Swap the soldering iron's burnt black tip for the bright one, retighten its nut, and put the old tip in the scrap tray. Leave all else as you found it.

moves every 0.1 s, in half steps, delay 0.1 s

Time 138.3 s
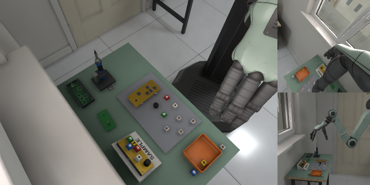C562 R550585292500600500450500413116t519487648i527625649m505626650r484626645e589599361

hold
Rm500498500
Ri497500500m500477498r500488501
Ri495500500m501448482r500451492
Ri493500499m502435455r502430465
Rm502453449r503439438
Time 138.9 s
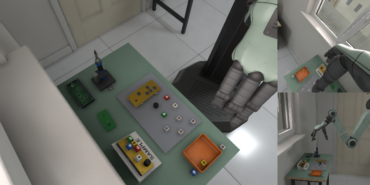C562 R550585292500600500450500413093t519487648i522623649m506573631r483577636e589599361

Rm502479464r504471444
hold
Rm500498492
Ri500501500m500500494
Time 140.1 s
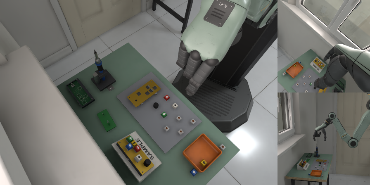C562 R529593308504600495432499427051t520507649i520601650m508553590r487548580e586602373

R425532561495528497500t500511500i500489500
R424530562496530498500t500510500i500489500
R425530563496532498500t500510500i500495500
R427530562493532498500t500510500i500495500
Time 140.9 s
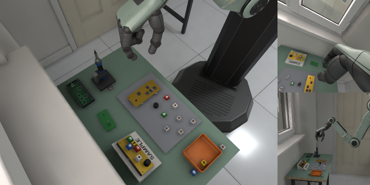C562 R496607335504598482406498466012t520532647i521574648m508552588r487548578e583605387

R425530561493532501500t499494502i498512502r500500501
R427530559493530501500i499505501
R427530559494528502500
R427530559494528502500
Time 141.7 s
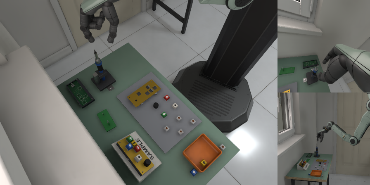C562 R466620360495596473400496504024t519526649i520585650m508552590r487548579e577603393

R478508517500508503500
R493502504
hold
R501500499
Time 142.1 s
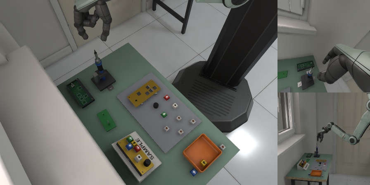C562 R462621363493596473400495508024t519526649i520585650m508552589r487548579e574602394

R500500500500500500500t500502500i500499500
R499508496494500500500t500505500i501495500
R499522487487500501500t500506500i501494500
R501534480480500499500t500505500
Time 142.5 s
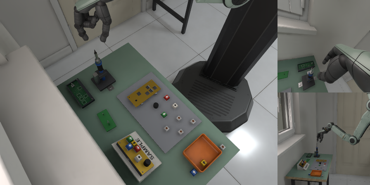C562 R462622362493595470400496508020t519529649i520583650m508552589r487548579e575602394

R503540476472498498500t500504499i500495499
R501546477467498499500t501512497i502487497m500500497r500500498
R500552482467500499500t500499500i500499500m500500501r500500501
R500550484476502500500t500504499i500495499m500500499r500500499
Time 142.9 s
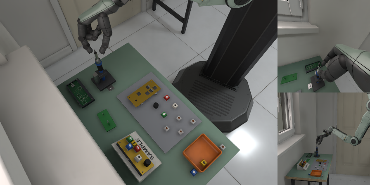C562 R462632356495587451400498508006t520538647i522573649m508552588r487548579e578604396

R499542490t499495502i498507502m500500502r500500501
R502528496i499504501
R501512499
Rt500499500
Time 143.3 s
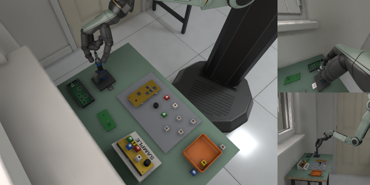C562 R462639354494583445400499509013t519534649i520578650m508552590r487548579e580605397

Ri500501500
Rt500502500i500499500
Rt500505500i500495500
R501502499t500505500
Rt500505500i501494500
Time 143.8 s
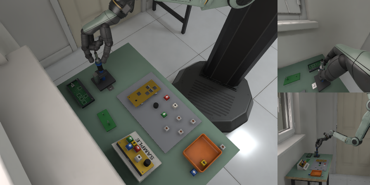C562 R462639354494583445400499509009t519536649i521576650m508552590r487548579e580605397

Rt501500500i501494500
Rt500499500i500496500
Rt502517495i503483494m500500498r500500499
Rt504533487i506470486m500499496r500500496
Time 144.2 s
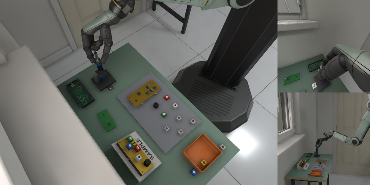C562 R462639354494583445400499509006t520537649i521572651m508552590r487548579e581605397

Rt505543480i508461478
R500500500m500500496r500500496
Rt506539483i508464481m500500496r500500497
R499500501499490501500t505532487i505470486m500500496r500500497
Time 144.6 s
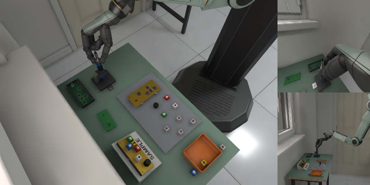C562 R462639354495583445400499509001t518541648i522570650m508552585r487548575e580605397

R496500501499474501500t506534486i506468484m500500496r500500497
R494500502500464500500t506538483i507464481m500500496r500501497
R494500500500462500500t506540482i507462480m500500496r500501497
R496500498500462500500t505541480i508461479m500500496r500501497
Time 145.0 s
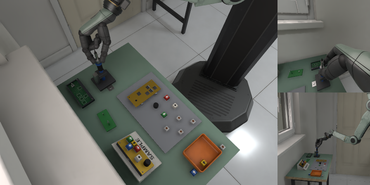C562 R462640354506583444401499488002t521540648i522569650m508552580r487549571e575602399

R496498498500462500500t504542480m500501497
R496498498500462500500r499501498
R496498498500460500500t501539482i507465482m500502498r499502499
R497498497500460500500t500532486i506471486m500501498r500501498
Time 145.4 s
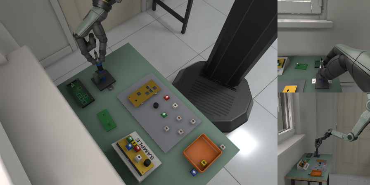C562 R461640354521583448408499460002t523540649i522569650m508553576r486550568e563596401

R497498497500462500500t498525491i504478491m500501497r500501498
R499498499499472499500t497520493i503482493m500501499r500501498
Rr500501500
Rm500500501
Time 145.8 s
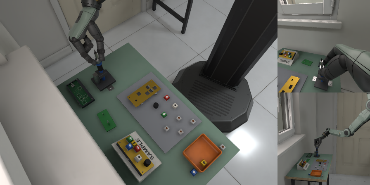C562 R461640354533583454420499440004t522540649i521570650m508555574r486552566e549585402

Rt499522492i504480492
R500500500t501527490i505474489m500499501
R497500500500494500500t502530488i506470487
R497500500500484500500t502533486i506467484
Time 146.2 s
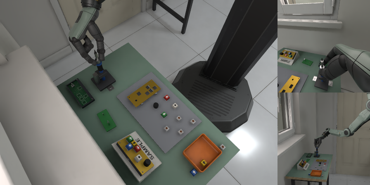C562 R461640354533583454420499439003t520541648i521570650m508554575r486552567e549585402

R496500498501478501500
R496500498501476501500t503537483i507464481
R497500500500478500500t504541480i508461478
R497500500500482500500
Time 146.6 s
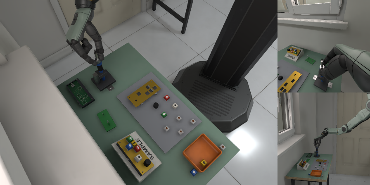C562 R461640353541583461433499426002t520541648i522570650m508554575r486552567e538573401

R497498500500486500500
R499498499501490501500
hold
Rt503538482i507463480
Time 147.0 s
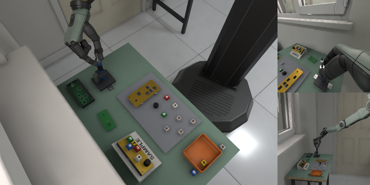C562 R461640353543583465439499421002t520541648i522570650m508554575r486552567e532564401

Rt502531487i506469486
Rt501525491i505475490m500501499
R500500503t500513496i502487496
R503500503t501500500i497499499m500499500
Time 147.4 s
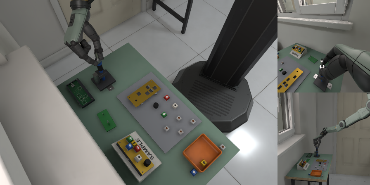C562 R461640354543583465438499421002t520541648i529569650m508555575r486552567e532565401

R509500508t501499500i492501499m500499501
R516500518t501499500
R527502519t500498500i499498499
R534504508
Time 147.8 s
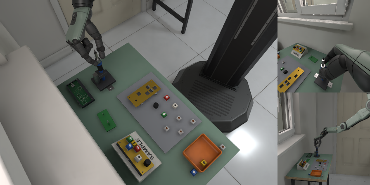C562 R463639355542583465438498421007t520541648i521580652m508554575r486552567e535570402

R527504492500498497500t500494500i500493497r500500501
R504504478i501493497m500499506r500498506
R482502468i500497498m500499505r500496508
R474500462i500501500m500499509r500497508
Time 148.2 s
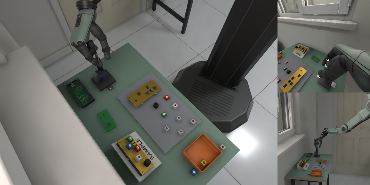C562 R465639351544583465439499421010t520535648i521575649m508553580r486550572e538573400

R474500462i499502501m500500506r500499506
R478498482m500500504r500500505
R486496502m500500503
R490496509t498504500
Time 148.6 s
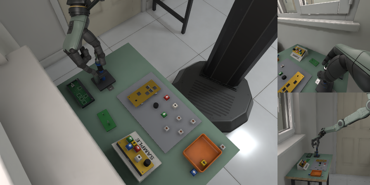C562 R461640346544583465439499421015t522531649i520578650m508552585r486548579e528559397

R491498508t496505500m499500503r500500501
Rt495506499m499500503
Rt493507499
hold
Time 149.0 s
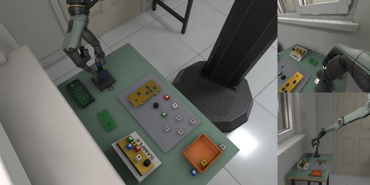C562 R461640347544583465439499421015t524531650i520578650m508552589r486548580e527557397

Rt491508498
Rt491509498
Rt490509497
R491498502500502500500t489510497e508514501
R490500504500506500500t489510497e527546503
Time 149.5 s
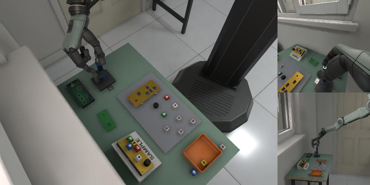C562 R461640347544583465438499421015t524531650i520578650m508552589r486548580e527557397

R493500504500508503500t488511496e542568505
R500498506500508503500t487513496e548570506
R502498509500514500500t487513496
R498498513500522500500t489512496
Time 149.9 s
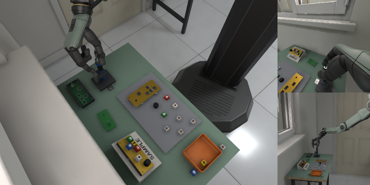C562 R461639347541583462433499426012t520534649i520578650m508552589r486548580e536571398

R496498517499526501500
R496500522499530501500t491509497
R494500529500532500500
R492498534500532500500t492506498
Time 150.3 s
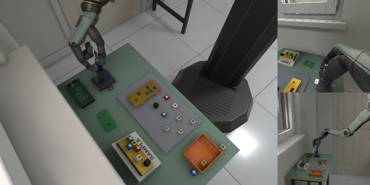C562 R462639350530583453417499445008t518538648i520578650m508552589r486548580e553588400

R492498534499530501500t492505498
R493500522499520501500t493505498
Rt496505498
Rt501501500
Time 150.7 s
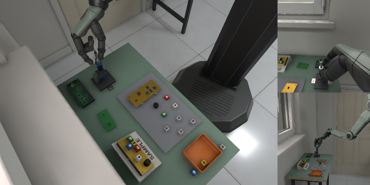C562 R460639354522583449409498458006t511540647i520578650m508552589r486548580e559593401

Rt504499500
Rt505498501
R509500495t507498501
R517500495t506497501
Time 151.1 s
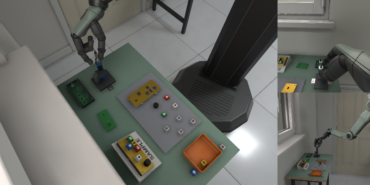C562 R461639354523583449409499458008t515538647i520578650m508552589r486548580e560594401

R525500502t506497501
R529500506501500499500t503497501
R530500495t501498501i500499500
R522502480i501494499
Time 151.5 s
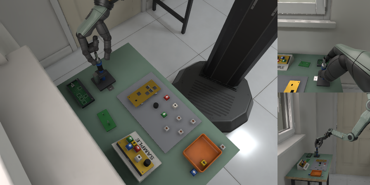C562 R465639354522583449409499458014t520535648i519585651m508552589r486548580e564596401

R482502465i501491498
R439500458i501493499
R443498489i500499500
R468502533
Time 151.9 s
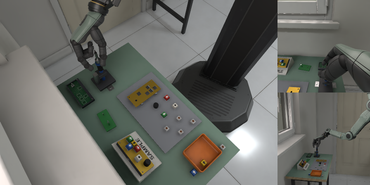C562 R459639347524583450410500457013t522532649i521576650m508552589r486548580e556591398

R474498552i500502500
R471494552500500503500t490505498
R497496551t489511497
R538500543t492514497
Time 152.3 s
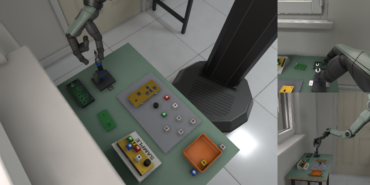C562 R456639358523583449410499457013t519533649i521578650m508552589r486548580e554590402

R563504519t499503499i499500500
R550496478t501499501
R530498455t503498501
R526502453
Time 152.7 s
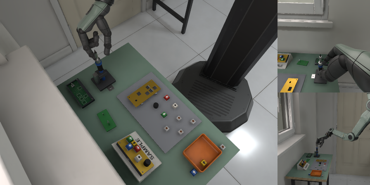C562 R465638359521584450409498459013t518535648i520582651m508552590r486548580e563596403

R514506450i501491499
R475504447i502487498
R443498462i501494499
R450496504i500499500
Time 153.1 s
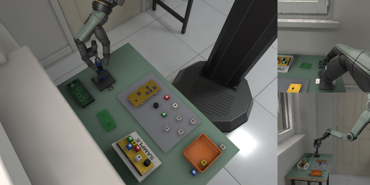C562 R462639348523583449410499457010t519535649i521576650m508552588r486548580e562595399

R469502543i499502500m500501501
R471498552
R475494554t490506499i500501500
R509494553t489513498
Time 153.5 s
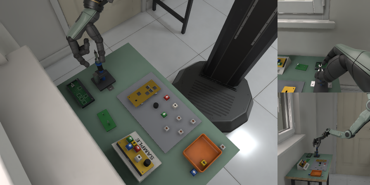C562 R456639355523583449410499457020t522527650i521578650m508553590r486548580e553589402

R550500541t494512497
R559504509t499502499
R542498466t502499500
R527498452
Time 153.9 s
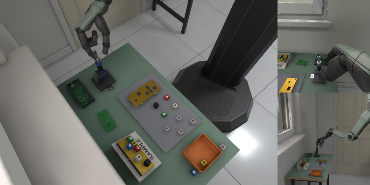C562 R464638359521584450409498458012t518536648i520581650m508553590r486548580e563596403

R526504453
R503506452i501489499
R461502449i501488498
R441496475i500496499
